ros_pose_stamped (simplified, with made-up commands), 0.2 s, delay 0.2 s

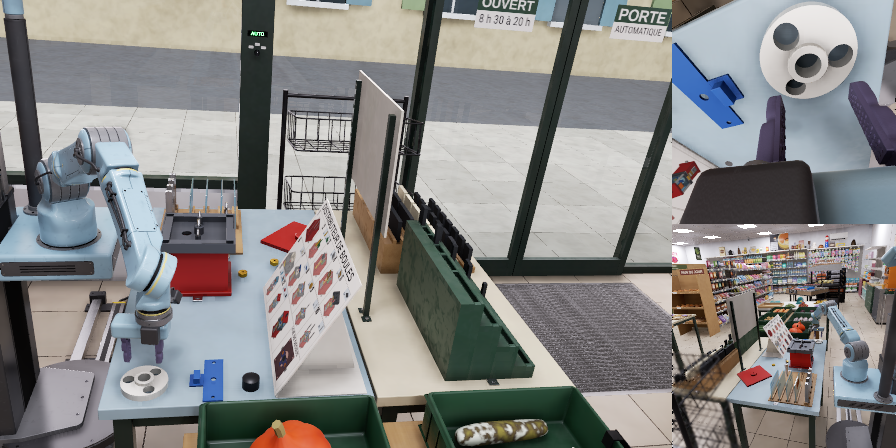R 336 -595 871, 1 0 -100, -99 15 -1, 50. Base. Camera 433 -1578 1625, 22 88 -42, 98 -20 9
pose: {position: {x: 0.3364, y: -0.5949, z: 0.8708}, orientation: {x: -0.651, y: 0.759, z: -0.002, w: 0.003}}
gripper: {position: 0.0498}
base: {forward: 0.0000, left: 0.0000, turn_left: 0.000}

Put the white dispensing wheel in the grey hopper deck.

pose: {position: {x: 0.3352, y: -0.5999, z: 0.8471}, orientation: {x: -0.651, y: 0.759, z: -0.005, w: 0.003}}
base: {forward: 0.0001, left: 0.0002, turn_left: 0.000}
